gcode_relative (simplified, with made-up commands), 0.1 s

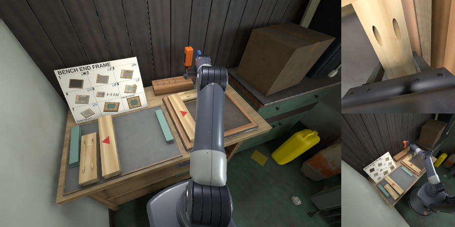R 637 -288 48, -1 0 -100, 100 -1 -1, 70. Base. Head -20 49. Camera 15 125 680, 62 -23 -75, -35 -94 0

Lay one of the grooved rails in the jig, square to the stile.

G91 G1 X-0.3 Y-0.9 Z-1.0 A-0.4 B-0.1 C0.0 S81.6
